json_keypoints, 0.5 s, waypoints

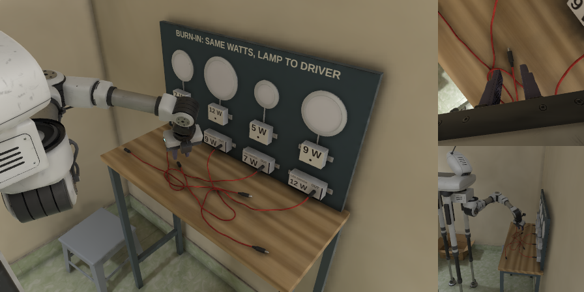R 686 130 74, 19 38 -90, 89 -45 0, 30. Base. Camera 117 -538 680, 63 55 -55, 66 -75 0
{"arm": {"points": [662.3, 83.7, 182.8, 663.1, 140.8, 74.3, 708.3, 118.2, 74.4]}, "base": [0.0, 0.0, 0.000]}

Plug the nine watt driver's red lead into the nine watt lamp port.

{"arm": {"points": [674.8, 109.0, 122.3, 675.6, 166.2, 13.8, 720.7, 143.5, 14.0]}}
